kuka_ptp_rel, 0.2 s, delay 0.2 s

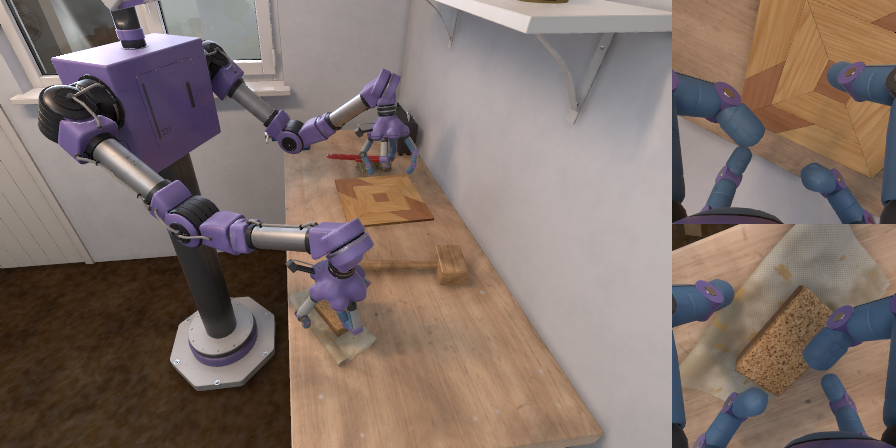R joints 51 3 54 72 -153 10, 701 -259 41, -16 11 -98, 58 82 -1, 125, tips 0 -72 179, 34 0 132, 0 73 179, -34 0 132. L joints 42 10 86 90 -157 78, 698 276 155, 21 -20 -96, -98 -9 -19, 110, tips 0 65 179, 34 0 132, 0 -65 179, -35 0 133. Camera 906 -767 754, -28 73 -63, 93 37 1

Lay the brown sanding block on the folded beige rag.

R: PTP_REL {A1 -5.64, A2 1.69, A3 12.44, A4 2.32, A5 -1.02, A6 1.45}
R: GRIP(124.6)
L: PTP_REL {A1 0.01, A2 0.00, A3 -0.04, A4 -0.04, A5 0.04, A6 -0.05}
L: GRIP(109.6)
